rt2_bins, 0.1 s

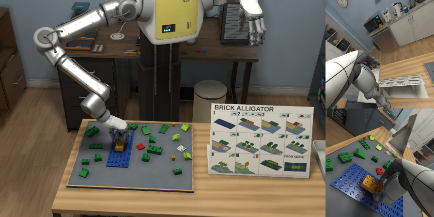R 424 -388 48, 0 -1 -100, 41 91 -1, 14, tips 15 29 134, 16 71 135, 7 48 68, -11 47 60. L 578 97 552, 0 0 -100, -100 0 0, 104, tips 9 10 133, 25 -112 135, 6 -113 135, -11 -113 131. Base. Camera 1781 -710 1222, -76 29 -58, 36 93 1

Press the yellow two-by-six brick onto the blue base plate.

0 128 128 128 128 128 128 255 128 128 128 128 128 128 128 128 128 128 128 128 128 128 128 128 128 128 0 128 128 128 128 128 128 128 128 128 128 128 128 128 128 128
